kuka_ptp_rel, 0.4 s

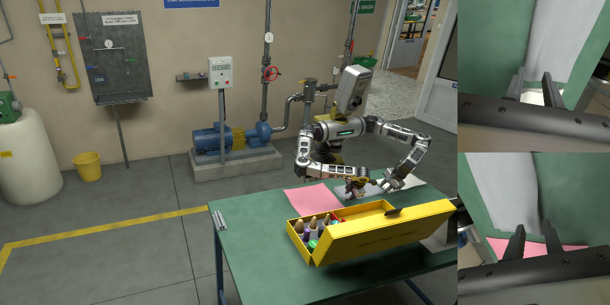R joints 78 35 -81 93 -76 100 -29, 390 -126 42, -40 11 -91, 92 -1 -40, 30. L joints 87 30 -93 90 -69 92 -29, 393 92 42, -40 -10 -91, -92 1 40, 30. Torso joints 368. Base. Camera 1442 -1098 1037, -84 24 -49, 28 96 -2

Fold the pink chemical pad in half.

R: PTP_REL {A1 4.49, A2 3.47, A3 2.56, A4 9.98, A5 -3.50, A6 -1.57, A7 5.46}
L: PTP_REL {A1 5.59, A2 3.67, A3 2.06, A4 10.22, A5 -4.35, A6 -2.17, A7 6.32}
